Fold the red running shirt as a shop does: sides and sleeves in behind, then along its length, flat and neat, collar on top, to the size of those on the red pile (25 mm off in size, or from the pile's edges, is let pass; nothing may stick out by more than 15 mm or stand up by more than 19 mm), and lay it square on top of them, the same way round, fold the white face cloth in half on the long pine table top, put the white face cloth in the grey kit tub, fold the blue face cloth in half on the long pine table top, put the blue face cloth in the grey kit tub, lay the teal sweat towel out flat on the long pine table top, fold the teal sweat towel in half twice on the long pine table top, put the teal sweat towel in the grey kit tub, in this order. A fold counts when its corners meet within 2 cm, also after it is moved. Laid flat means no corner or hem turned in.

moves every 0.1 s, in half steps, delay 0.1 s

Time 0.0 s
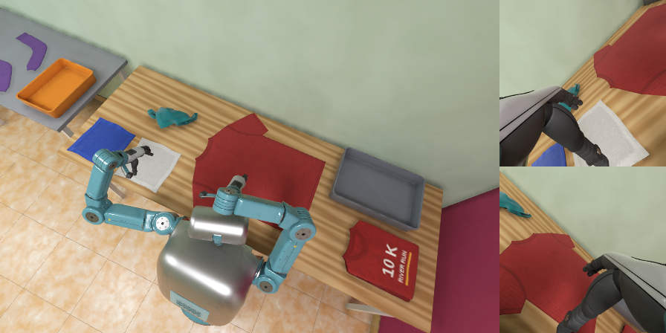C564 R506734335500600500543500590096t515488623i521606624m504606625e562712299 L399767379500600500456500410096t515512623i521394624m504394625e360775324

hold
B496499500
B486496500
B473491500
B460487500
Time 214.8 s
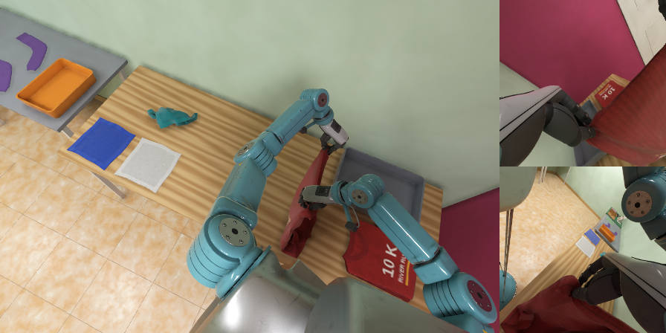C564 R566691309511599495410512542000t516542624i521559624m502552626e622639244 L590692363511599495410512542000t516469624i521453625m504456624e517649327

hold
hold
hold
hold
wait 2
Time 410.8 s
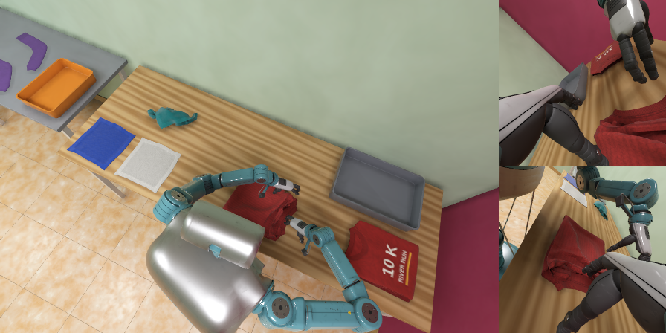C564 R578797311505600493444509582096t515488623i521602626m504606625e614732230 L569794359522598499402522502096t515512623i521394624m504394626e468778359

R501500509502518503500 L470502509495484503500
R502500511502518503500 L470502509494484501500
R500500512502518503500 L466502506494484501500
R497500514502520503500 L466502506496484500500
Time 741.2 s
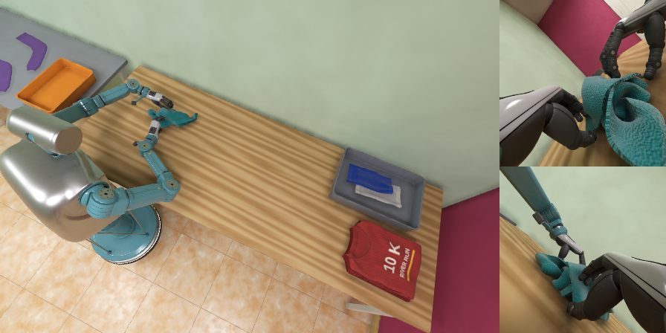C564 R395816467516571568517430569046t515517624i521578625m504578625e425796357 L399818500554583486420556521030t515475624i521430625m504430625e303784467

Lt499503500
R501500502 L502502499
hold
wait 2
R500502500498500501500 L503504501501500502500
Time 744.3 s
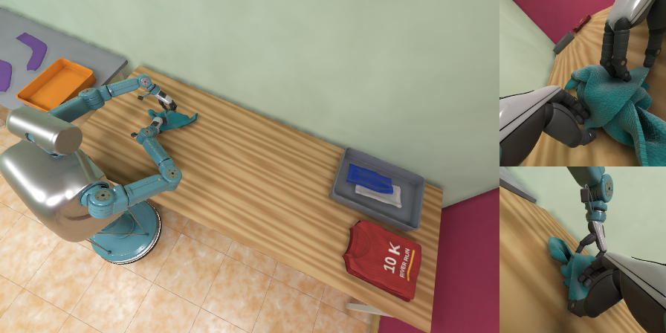C564 R395819464508594532525467591037t515521625i521573625m504573625e429782367 L401820499504600499403504525022t515472625i521435626m504436626e318768469

R493504497506508499500t500505500i500495500m500495500 L503508498t500495499i500508499m500507499
R493504497506506499500t500505500i500495500m500495500 L504508500500502500500t500495500i500507500m500506500
R495506496t500505500i500495500m500495500 L504508500499502498500i500501500m500505500
R498506497500502500500t501505500i500494500m500495500 L504508500499500498500t500496500m500506500
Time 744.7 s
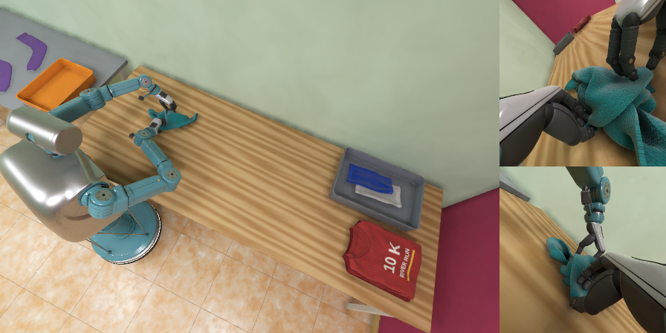C564 R394819463511593535530463588024t514527625i521567626m504566625e427785367 L402820499504600499403504526009t515467625i521442626m504444626e320767468

R500506496t501504500i500494500m500495500 L505508497499500498500t500494499m500506499
R501506497497500499500t501504500i500494500m500495500 L506508499499500498500t501493499m500506499
R500506496t500504500i500494500m500495500 L506506499500500496500t501497499i500501500m500502499
R501504497497500502500t500504500i500494500m500495500 Lt502487496i500507498m501504498
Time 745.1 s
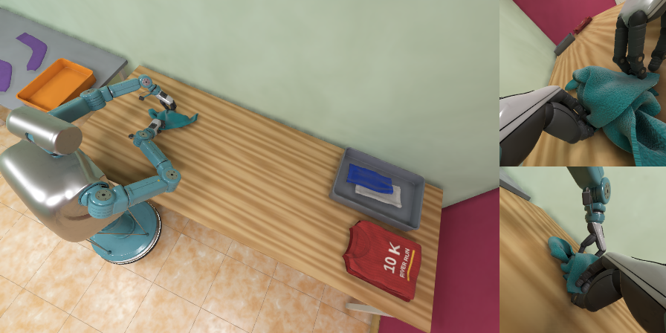C564 R394820462512593534530464588011t515534624i521560626m504559625e427785366 L403820498506600499403506525005t514466625i521442625m504450626e320768468

R501504497497500502500t500504500i500493500m500495500 Lt503477491i499514495m501507496
R502504499494500501500t500503500i500493499m500495500 L502506499t504470487i499518492m501510495
R500504500488500503500t500503500i500493499m500495500
R499502503487500506500t500503501i500493499m500494500
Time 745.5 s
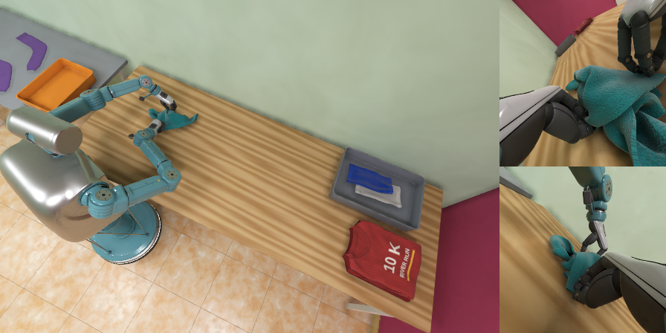C564 R394820461510595531530468590000t515539624i521552626m504553626e427785366 L403820498507600499404507525000t514463624i522447624m505449626e320768468

R501502502t500503501m500494500
R501502502497500502500t500505500
Rt500506499
Rt501507498m501497499
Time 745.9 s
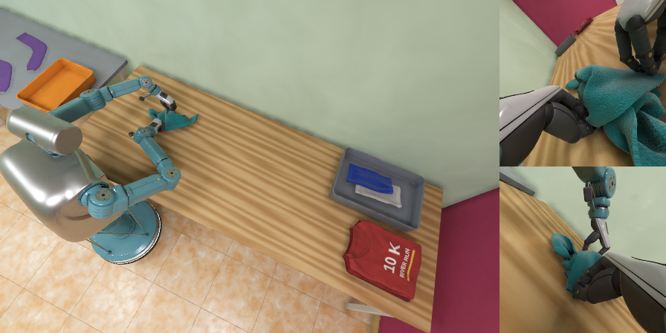C564 R394820461508596526531473591000t515541625i521550626m504548626e427783368 L403820498507600499404507525000t515463624i523447624m505449626e320768468

R500504500t502517493i498489495m501493496
Rt503527487i498482491m501490494
Rt504528486i498480491m501490494
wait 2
Ri498480490
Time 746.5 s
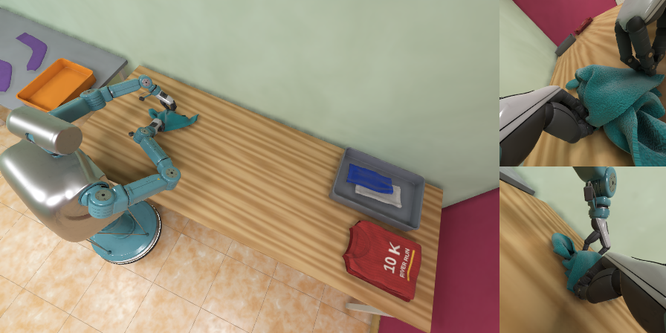C564 R394820461508596525531473591000t514546624i521550626m503546625e427783368 L403820498507600499404507525000t515463624i523447624m505449626e320768468

hold
hold
L499500498498500497500
L497496499497498495500
L494490501497498490500
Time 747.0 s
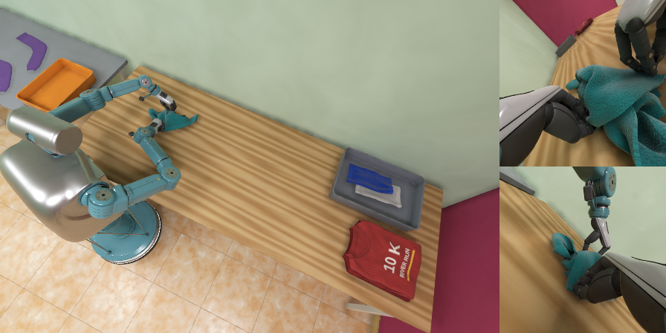C564 R394820461508596525531473591000t513546623i522549625m503546625e427783368 L403820498508600498404508525000t515463624i523447624m505449626e319768468

L492484502497498488500
L490478503497498488500
L489476505497496488500
L486476504497496488500
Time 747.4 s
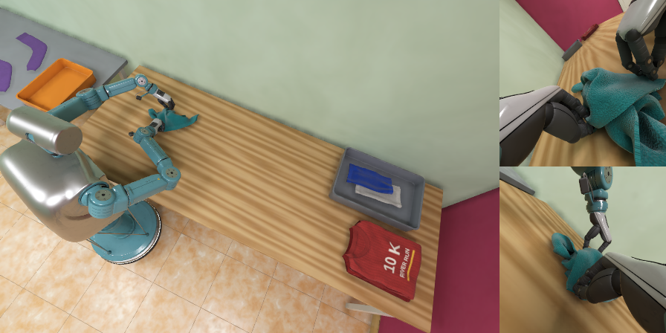C564 R394820461508596525531473591000t513546623i522549625m503546625e427783368 L402817499515599497404515523000t515463624i523448624m505449626e313770470

L483476503496496486500e454504514
L481474504497494483500
L479476504497492483500
L476476503496492486500
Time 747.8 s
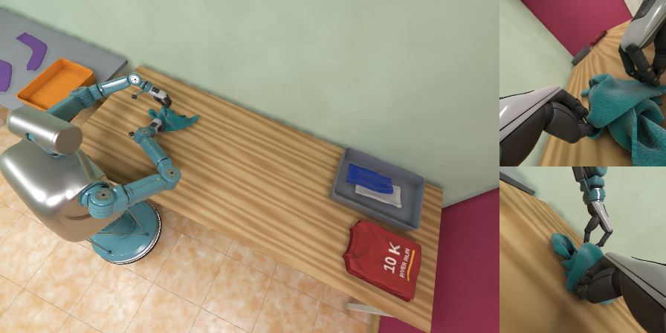C564 R394820461508596525531473591000t513546623i522549625m503546625e427783368 L398811499526596496405527519000t515463624i523448624m505448626e304772473

L476476503496494486500
L479478504497494488500
L483484503498496492500
L489492502499498494500
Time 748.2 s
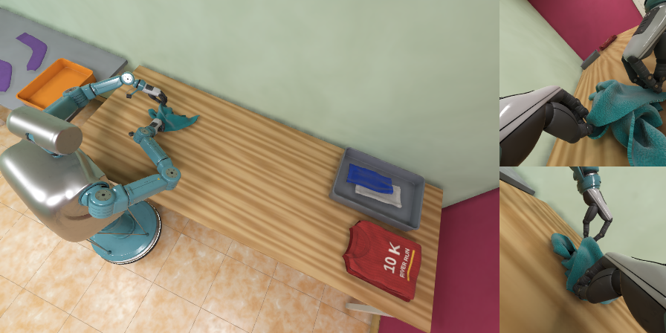C564 R394820461508596525531473591000t513546623i522549625m503546625e427783368 L394806500535593495408536513000t515463624i523448624m506448626e294774474

L496496500
hold
hold
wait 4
L503502501
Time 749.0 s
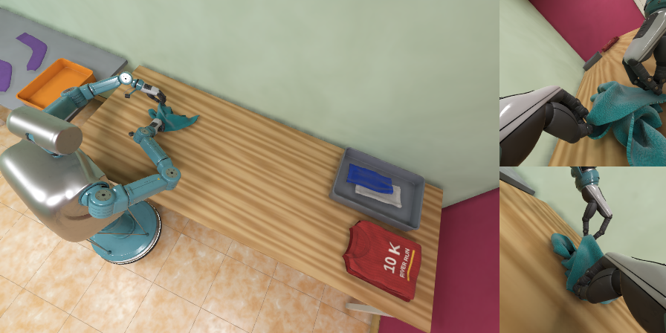C564 R394820461508596525531473591000t513546623i522549625m503546625e427783368 L393805500537593495408538513000t515463624i523448624m506448626e291774474

hold
hold
hold
R501502497 L499500498
R500502496 L497498495500498500500
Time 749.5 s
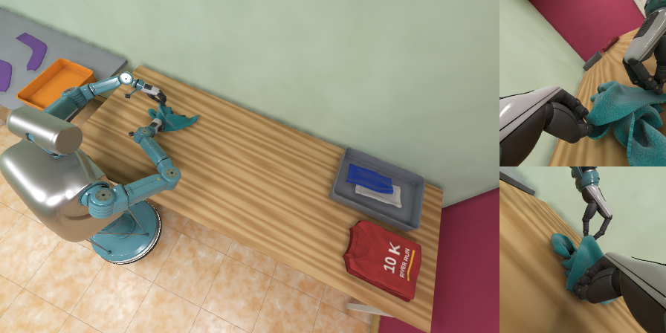C564 R394820461508596525531473591000t513546623i522549625m503546625e427783368 L393805500537593495408538513000t515463624i523448624m506448626e292774474

R499502491 L493496492500496500500
R498502485 L491494489499494498500
R499504482e510498489 L488492488499492498500
R499504479 L488490484501492497500
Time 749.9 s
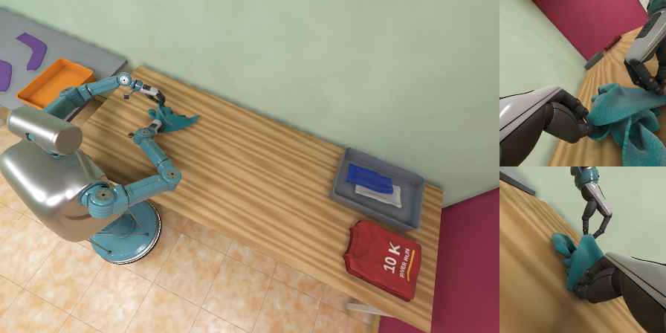C564 R393820459508596525531473591000t513546623i522549625m503546625e428784367 L392804498538592496408538510000t515463624i523448624m506448626e289774474

R498502478 L488490484501492497500
R497504476 L488492484499494498500
R498504478 L488492484499494498500
R496504479 L487490482501492497500
